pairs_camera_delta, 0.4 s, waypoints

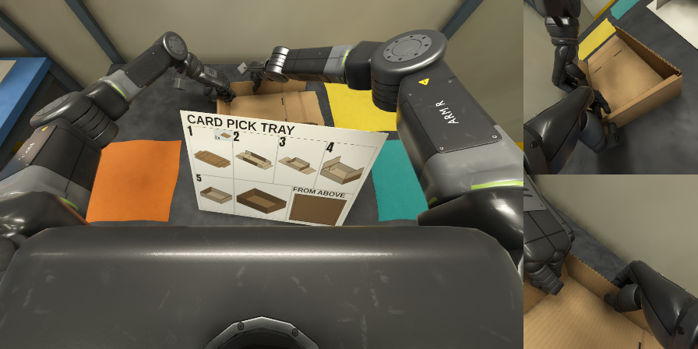R -31 -332 723, -22 32 92, -26 -93 26, 0, tips 14 41 124, 16 54 125, 3 52 125, -12 49 120, -27 50 109. L -146 -264 697, -1 38 92, -99 12 -6, 11, tips 17 -29 105, 18 -62 105, 6 -48 66, -10 -42 57, -22 -41 52. Base. Head 0 66. Camera 573, 0 -39 -92

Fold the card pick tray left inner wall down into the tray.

R: position x=+2 y=+1 z=+6 rotation rx=-0.2 ry=+0.3 rz=+0.1 thumb thumb_x=-2 thumb_y=+27 thumb_z=-13 index index_x=+3 index_y=-18 index_z=-9 middle middle_x=+1 middle_y=-5 middle_z=-3 ring ring_x=+1 ring_y=-5 ring_z=-2 little little_x=+0 little_y=+0 little_z=+0 | L: position x=-2 y=+5 z=+7 rotation rx=-0.4 ry=+0.1 rz=-0.2 grip=-11 thumb thumb_x=+1 thumb_y=-8 thumb_z=-3 index index_x=+0 index_y=+3 index_z=-1 middle middle_x=+0 middle_y=+2 middle_z=+0 ring ring_x=+0 ring_y=-1 ring_z=-1 little little_x=+0 little_y=-1 little_z=-1 | base forward=+0 left=+0 turn_left=+0.0
